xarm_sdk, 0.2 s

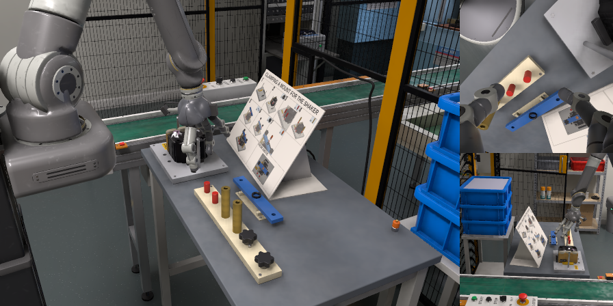R 444 112 931, 9 -10 -99, 76 65 0, 83, tips 0 -61 176, 30 125 157, 0 45 178, -30 124 157. Camera -8 -848 1489, 44 77 -46, 87 -49 1
arm.set_servo_cartesian([444.3, 111.9, 930.7, 179.9, 8.0, 130.9])
arm.set_gripper_position(462)
arm.move_thumb(0.0, -61.4, 176.1)
arm.move_index(30.3, 124.7, 157.0)
arm.move_middle(0.0, 44.7, 178.2)
arm.move_ring(-30.3, 124.4, 156.6)

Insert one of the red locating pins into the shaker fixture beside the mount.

arm.set_servo_cartesian([440.9, 89.6, 900.3, 180.1, 8.7, 133.8])
arm.set_gripper_position(351)
arm.move_thumb(0.0, -51.4, 176.1)
arm.move_index(30.3, 124.0, 157.5)
arm.move_middle(0.0, 32.7, 178.2)
arm.move_ring(-30.3, 124.3, 156.9)
